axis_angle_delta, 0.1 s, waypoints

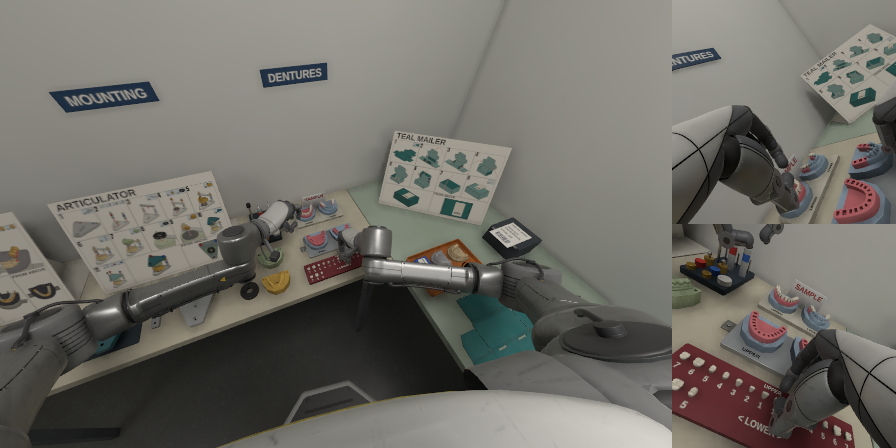R 555 -137 866, 0 14 -99, 99 11 2, 1, tips 18 38 123, 19 63 124, 7 47 80, -11 43 71. L 645 1 981, 43 -37 -82, -62 54 -57, 0, tips 18 -39 122, 19 -63 124, 7 -47 80, -11 -43 71. Base. Head -12 48. Camera 132 -17 1527, 65 -14 -75, -21 -98 0

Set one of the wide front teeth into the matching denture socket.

right position: 0.0 0.0 -0.9; gripper: 0.0; thumb: 0.0 0.0 0.1; index: 0.0 0.0 -0.1; middle: 0.0 0.0 0.0; ring: 0.0 0.0 0.0
left position: 0.0 0.0 0.0; thumb: 0.0 0.0 0.0; index: -0.1 0.0 0.0; middle: 0.0 0.0 0.0; ring: 0.0 0.0 0.1
base: 0.0 -0.1 0.0
head: -0.3 -0.1
